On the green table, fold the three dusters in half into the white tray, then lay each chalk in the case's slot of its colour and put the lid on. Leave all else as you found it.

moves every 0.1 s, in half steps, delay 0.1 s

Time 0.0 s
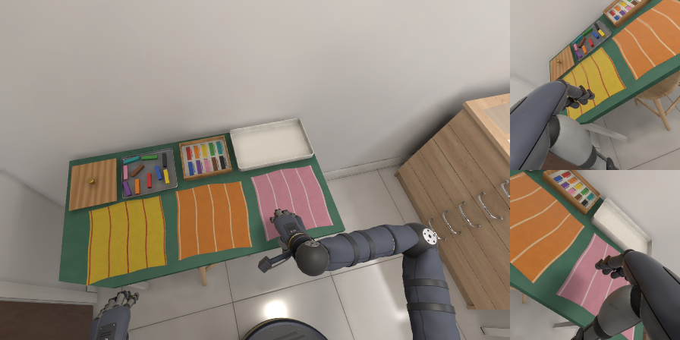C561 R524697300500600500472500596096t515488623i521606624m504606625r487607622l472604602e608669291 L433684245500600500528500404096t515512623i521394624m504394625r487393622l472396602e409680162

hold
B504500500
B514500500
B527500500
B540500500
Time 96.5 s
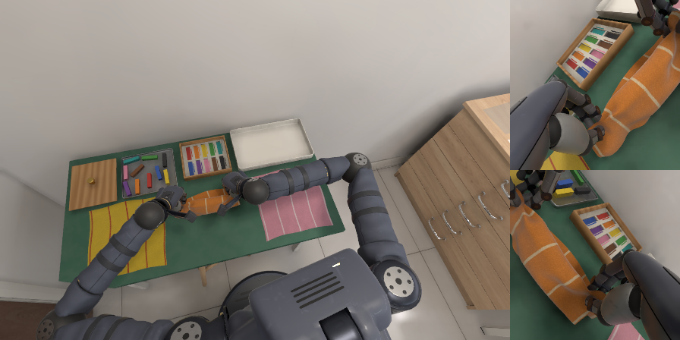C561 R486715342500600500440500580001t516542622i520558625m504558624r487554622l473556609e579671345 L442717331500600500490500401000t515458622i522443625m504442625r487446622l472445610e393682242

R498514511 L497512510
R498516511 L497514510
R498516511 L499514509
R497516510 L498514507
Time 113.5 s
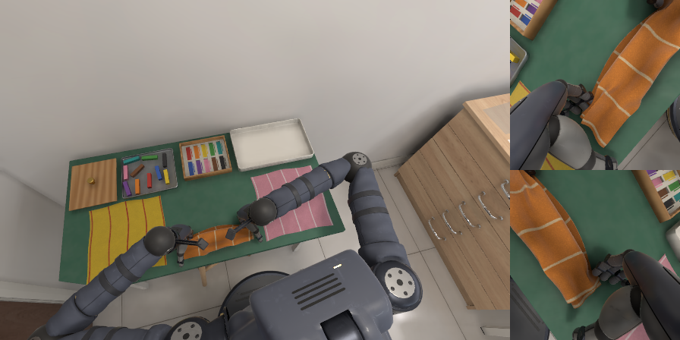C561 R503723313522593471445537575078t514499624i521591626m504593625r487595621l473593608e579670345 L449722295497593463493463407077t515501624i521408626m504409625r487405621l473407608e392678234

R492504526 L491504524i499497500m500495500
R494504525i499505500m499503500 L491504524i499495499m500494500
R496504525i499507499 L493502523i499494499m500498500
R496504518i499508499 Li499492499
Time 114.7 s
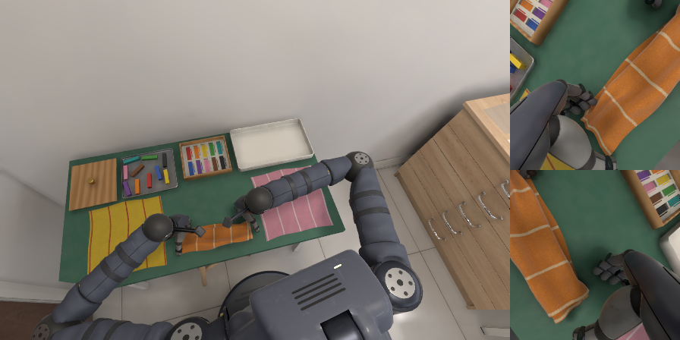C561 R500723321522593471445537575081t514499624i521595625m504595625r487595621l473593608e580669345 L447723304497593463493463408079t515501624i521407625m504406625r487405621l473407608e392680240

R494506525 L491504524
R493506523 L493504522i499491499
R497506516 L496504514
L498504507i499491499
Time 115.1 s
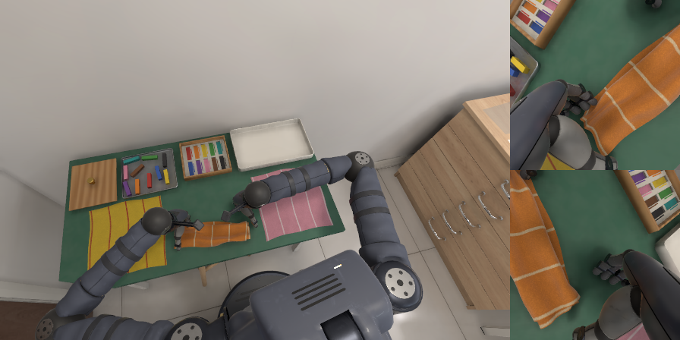C561 R499722325522593471445537575081t514499624i521594625m504595625r487595621l473594608e580669345 L446722308497593463493463408079t515501624i521407626m504406625r487405621l473407608e393681243

Rm500501501 L498504505i500490498
hold
R500506506497502499500 Li500490498
Rm499501500
R501504504499500498500i499506499 L499502503
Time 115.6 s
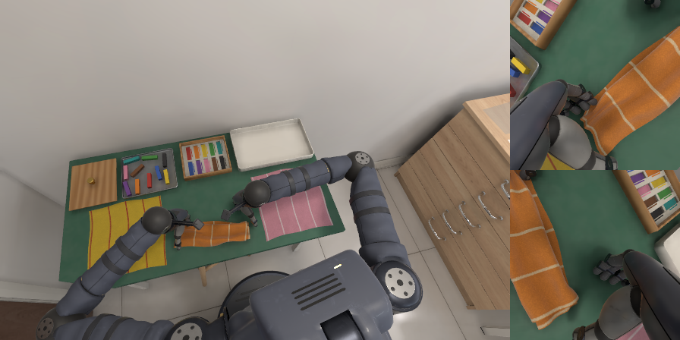C561 R499722325522593470445537575081t514499624i521595625m504595626r487595621l473594608e580669345 L445722308497593463493463407079t515501624i521406626m504406625r487405621l473407608e393681243

R501494504499498498500i499505499 L497494503500502500500
R501484504500496500500t501501500i500501500m500501500r500497500l499500500 L497486503502504499500t500499500i500497499r500504500l499500500
R503472501503494501500t501506501i500494501m501499500 L498478501504506499500t500495501i500506501m500501500r500505500l500501501
R501468497505490502500t501511501i500491502m501497500r500496500l500499501 L498472501504510501500t500495500i500508501m500505500r500505500l500502501
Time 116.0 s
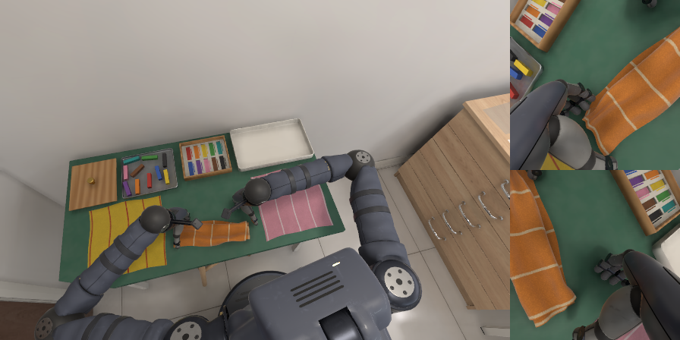C561 R499720326522593471443537573082t515500624i521598625m504596626r487593621l472593608e581668345 L445720309497593464491464407082t515500624i521400624m504406625r487408621l473408608e393681243

R497472492505486502500t500505500i500495500m500496500r500496500l500499501 L497478503504514501500i500507501
R492480488506484500500i500492500m500496500r500494500l500496501 L498488507504520501500t500498499i500505500m500505500r500504500l500503501
R485488482510478499500t499501499m500495499 L499494509507526502500t500497500i500505500m500505500
R482494479510476499500t500503500i500497500m500495500r500495500l500496500 L501496510507528502500t500495500i500504500m500505500r500505500l500504500
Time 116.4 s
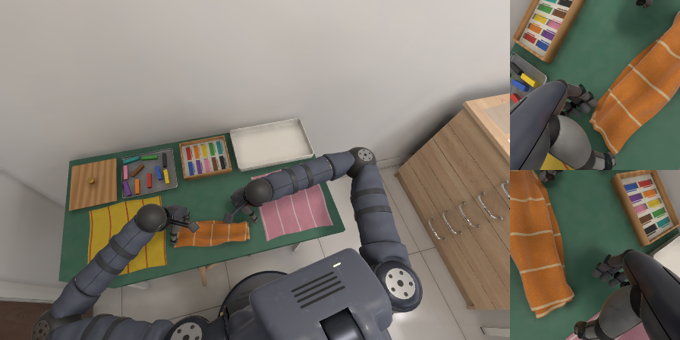C561 R498715324524595478435532568069t515506625i521588626m504591626r487587621l473587610e580664346 L444716310492594468479467408070t515495624i521409625m504412625r487413621l473411609e392679242

R483496474510476499500t500504500i500497500m500495500r500496500l500500499 L501500510506528500500t500495500i500505500m500505500l500503500
R483496476511474500500t500505500m500495500r500495500l499502499 L500502513506530500500t500496500i500505500m500505500r500505500l500503500
R481496477511474500500i500497500m500495500r500496500l499503498e471500495 L498502511507530502500t500496500i500505500m500505500r500504500l500504500
R481498475510476499500t500504500i501497500m500495500l499503498 L501500510509528501500t500496500i500505500
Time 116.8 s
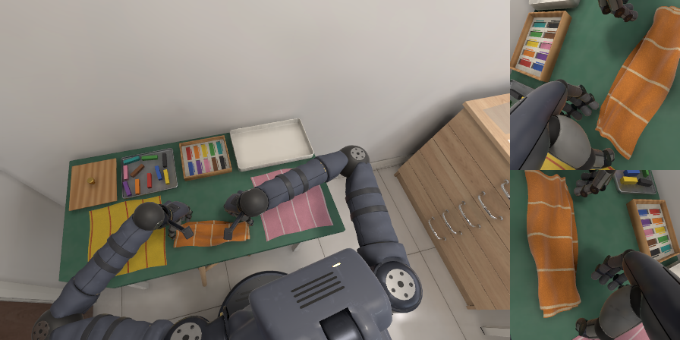C561 R494714319528596492422528557058t515511624i520585626m504585625r487582621l473582611e574662345 L444716312485596476459472413058t515490624i521415625m504418625r487418621l473415609e392679242

R483498474510476499500i501496500m500496500l499503498 L503502509506528500500t500499500i500501500m500501500
R483498476511474500500i500496500m500497500l499508498 L503502509506528500500t500495500i500503500m500502500
R483502476511474500500t500503500i500499500m500499500 L507504508506528500500t500499500i500501500m500501500
R481506477511474500500t499500500i500499500m500499500 L510504509504526499500t500494500i500504500m500502500
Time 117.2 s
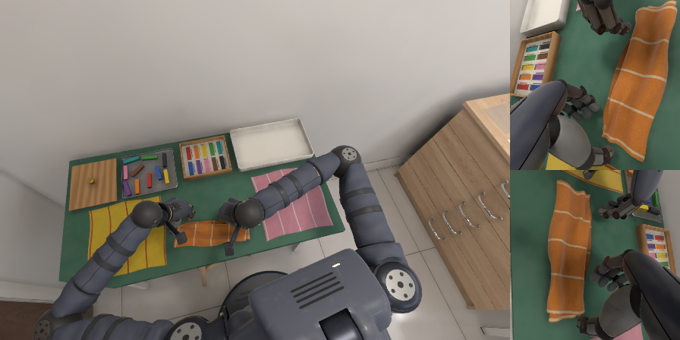C561 R490713314529596505413524543051t515514624i521580626m504580625r487580621l473586610e568661345 L444717315480597485441476423051t515486624i521419625m504421625r487420621l473418609e393680242

R482508479510472503500t500499500l499496500 L513506508504524499500t500501500i500501500m500499500
R482508479510470503500t500499500l500494500 L515506506503522497500t500501500
R484508478510472503500l500496500 L517506505503522497500
R484508478510472503500l500499500 L517506505503524497500
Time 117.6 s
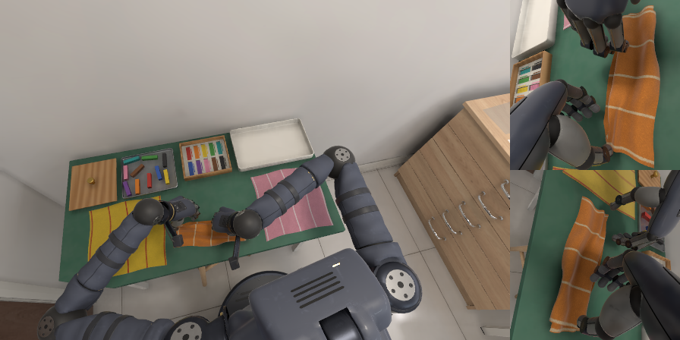C561 R486715310525595519405520525050t515514624i521580626m504579625r487580621l472584610e563661344 L447718317479597491427479435049t515485624i521421625m504421625r487420621l473418609e393682244

R484510478510472503500l500498500 L518506504503524497500
R484510478509472501500 L517506505504522499500e504504511
R485510482509472501500 L514508504504522499500e503502509
R488510485508476504500 L511508502503518497500e502502506
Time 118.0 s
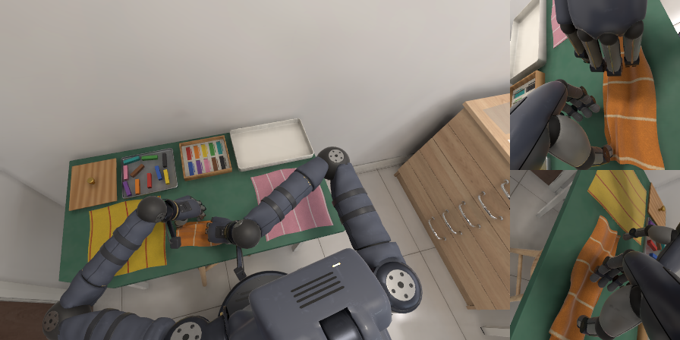C561 R482717306519593531402518505050t515514624i521580626m504579625r487580621l472582609e559660343 L451719318480598497416481448050t515485624i521421625m504420625r487420621l473418609e394683246

R492512488505484502500 L508510499501512497500
R495514491 L508510499500506500500
R496518495500498500500 L506510498
R497520499 L505512496
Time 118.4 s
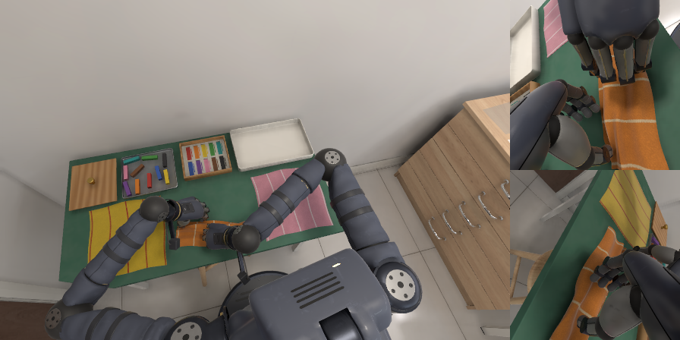C561 R480720304514592535402517496050t515514624i521580626m504579625r487580621l472582609e557661342 L453722318481598500412483455050t515485624i521421625m504420625r487420621l473418609e394684247

R500518500 L505514496
R499518498 L503514497
R499518498 L501512497
R500516500 L501510497
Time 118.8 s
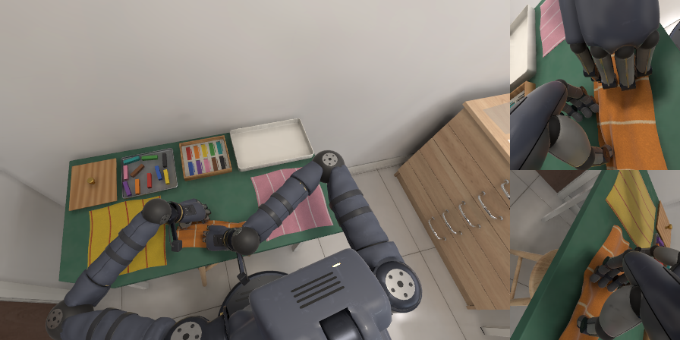C561 R480724303514593535402517495050t515514624i521580626m504579625r487580621l472582609e556664342 L454725318481598500412482455050t515485624i521421625m504420625r487420621l473418609e395685247

L501506497
Ri500501500
hold
Li501499500
R503506501 L500504500
Ri501502500 L498504505500502500500i502499500
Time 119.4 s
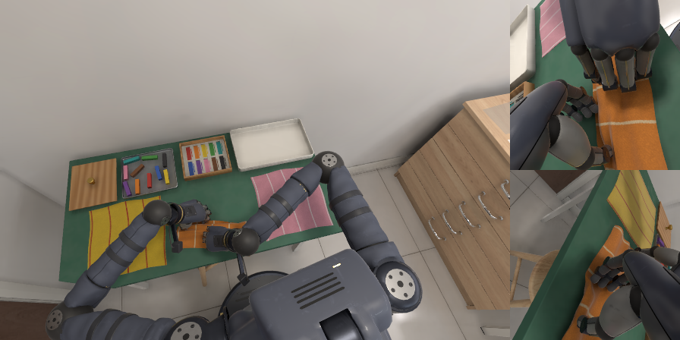C561 R479725303513593535401516495050t515514624i520578625m504579625r487580621l472582609e556665342 L454725317481598500412483455050t515485624i520421625m504420625r487420621l473418609e395685246

L496504512
L493504517501500502500
L490504520
Ri502502501 L489504523i499498501
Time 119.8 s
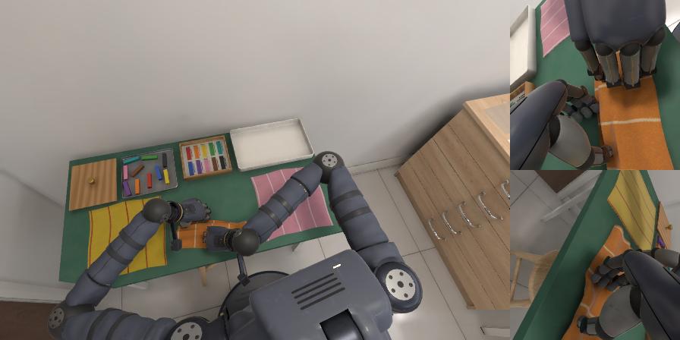C561 R480725303513593535401516495050t515514624i520579625m504579625r487580621l472582609e556665342 L453725319481598501412483456049t515485624i523422625m504420625r487420621l473418609e395686248

L490504525503500503500
L490504525i498497501
L490504525503498503500
L490504525i498496500
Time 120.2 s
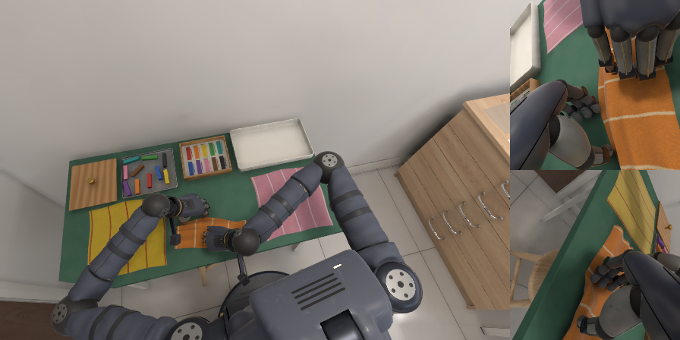C561 R480725303513593536401516495050t515514624i521579625m504579625r487580621l472582609e556665342 L452725324480598502412483456049t515485624i523422626m504420625r487420621l473418609e396687250

L490504525i498496500
L489504523
L490504520503500503500i498497500
L491504518
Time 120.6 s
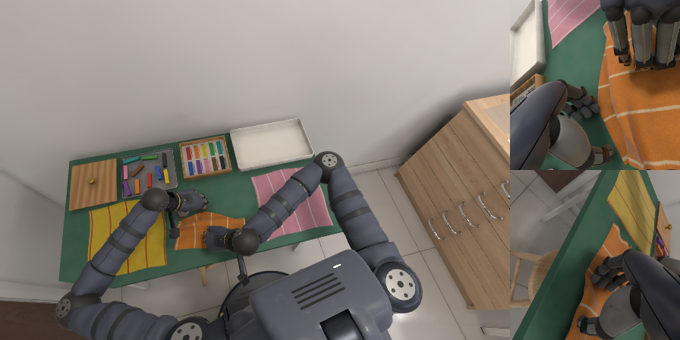C561 R480725303513593535401516495050t515514624i521579625m504579625r487580621l472582609e556665342 L450725328480598503412483455050t515485624i521421626m504420625r487420621l473418609e397687253

L493504515
L495504510501498502500
Ri502503500
hold
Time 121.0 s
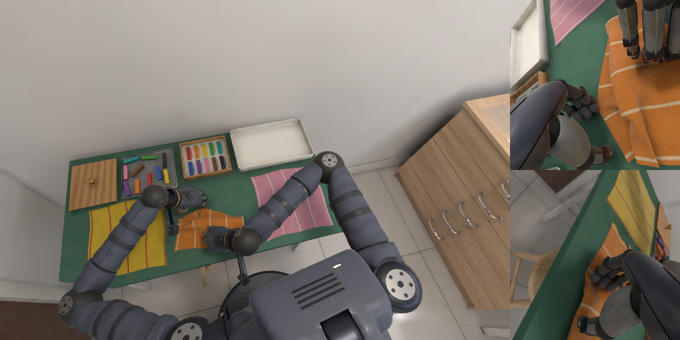C561 R480725303513593535401516495050t515514624i521579625m504579625r487580621l472582609e556665342 L449725331479598505412483455050t515485624i520420625m504420625r487420621l473418609e397688254

Li500499500
L497504503
R501506497 L494504508501498502500
L492504513503498503500
R502506495 L490504520505500502500
Ri501503501 L489504523506500504500
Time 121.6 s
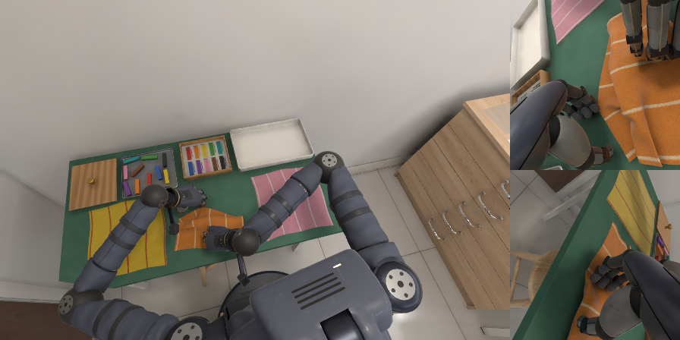C561 R480725303513593536401516496050t515514624i521579625m504579625r487580621l472582609e556665342 L449725332478597506412483455050t515485624i521420625m504420625r487420621l473418609e397688255

R502506495 L490504525506498504500
R502506493 L490504525506498504500
R502508493 L488504525506500504500
R502508493 L488504525506500504500
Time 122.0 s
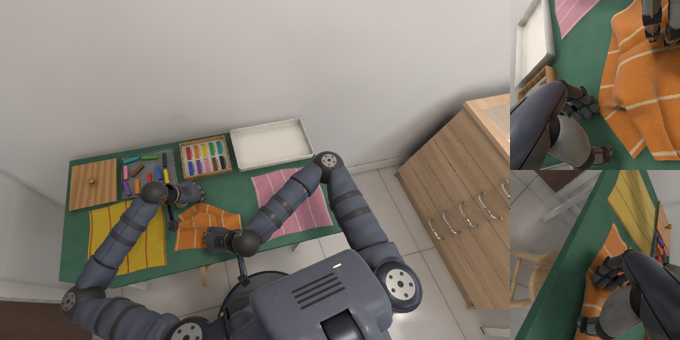C561 R480725303513593536401516496050t515514624i520580626m504579625r487580621l472582609e556665342 L447725337477597510413484454050t515485624i521421625m504420625r487420621l473418609e398688256

R504506492 L489504523506498504500
R504506492i503502500 L489504523505498502500
R504506492 L489504523505500502500
R504506492 L489504523506500504500
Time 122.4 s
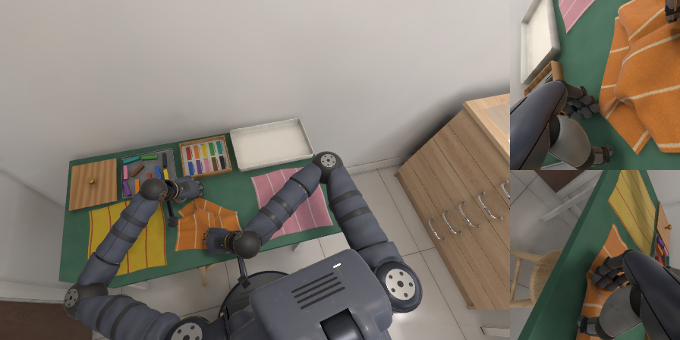C561 R480725302513592536401516496050t515514624i520580626m504579625r487580621l472582609e556665342 L445725342475596514413484453050t515485624i521421625m504420625r487420621l473418609e399689258

R502506493i503501500 L491504518i499498501
L494504513503498503500
Ri503500500
hold
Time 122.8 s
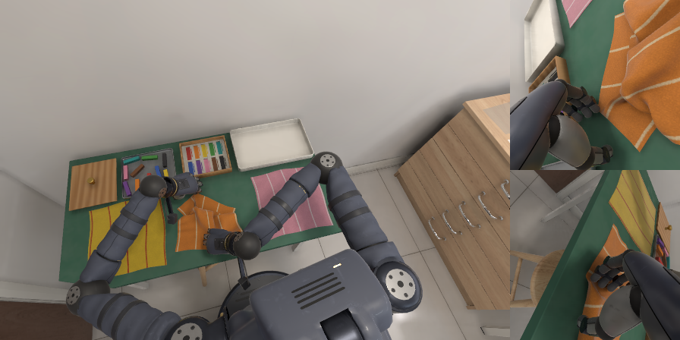C561 R480725301513592536401516496050t515514624i521580625m504579625r487580621l472582609e555665342 L444725345473595517413484453050t515485624i521421626m504420625r487420621l473418609e399689260

L497506503
hold
R503504497 L499502503i500497500
R505496496 L501494502496498501500
R506486498i502499501 L504484501
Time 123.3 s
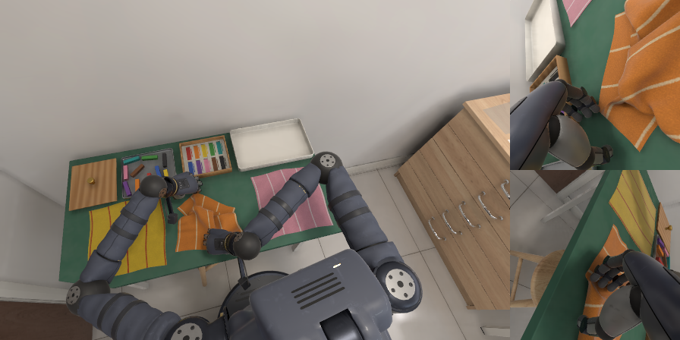C561 R480725301513593536401516496051t515514624i522580625m504579625r487580621l472582609e555665342 L444725346473595517413484453050t515485624i521421626m504420625r487420621l473418609e399689260

R507474502 L509472497497500503500i500500499
R509468501i498499500 L513466494495500504500i500502500
R510472505 L516468492494498502500i500502500
R514478510 L524476490494498500500
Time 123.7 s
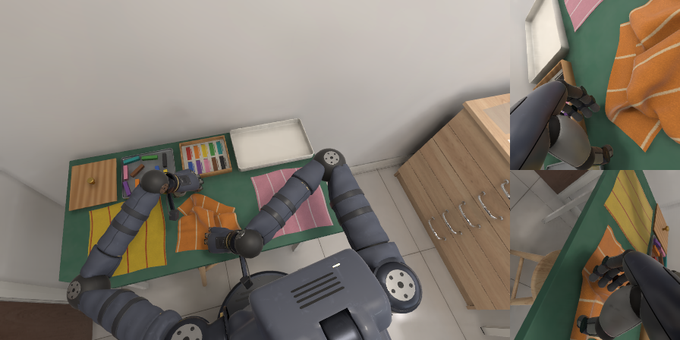C561 R482719301514593535401517495050t515514624i522579626m504579625r487580621l472582609e556662342 L446719345471595513414481453050t515485624i521420626m504420625r487420621l473418609e400687263

R519486512 L536486488494500500500
R525492512498500501500e532502508 L545494482493500498500
R529496517e542506511 L550496480493500498500
R530500519497500499500 L554498479493500498500
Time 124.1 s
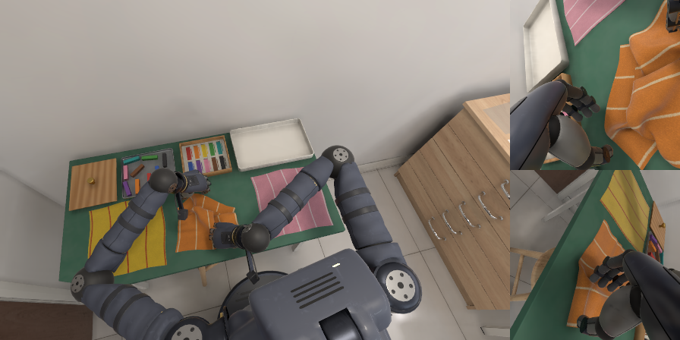C561 R487716304514593535401516495050t515514624i521579626m504579625r487580621l472582609e562660343 L454716341472596508414479453050t515485624i521421626m504420625r487420621l473418609e401687266

R528502520497500499500 L554500479493500498500
R529500517 L552502478491500499500
R530498519497500499500 L552498480493500498500
R527500518 L550500480493498498500
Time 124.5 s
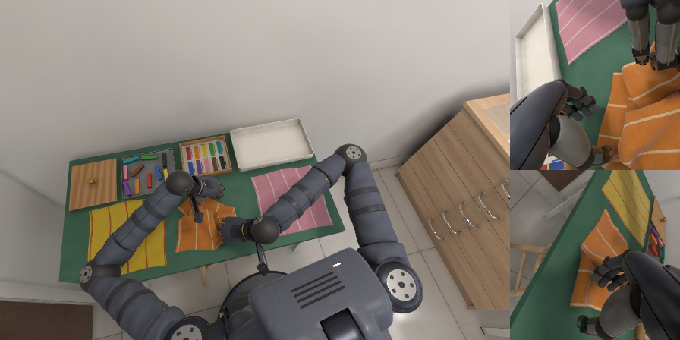C561 R493716308514593533402517495050t515514624i521579626m504579625r487580621l472582609e571660345 L466716336473596503414477455050t515485624i521421626m504420625r487420621l473418609e405687271

R524504515 L545502482493500498500
R518508511 L535506486493500498500
R513512508 L524512490
R511516507 L514518493
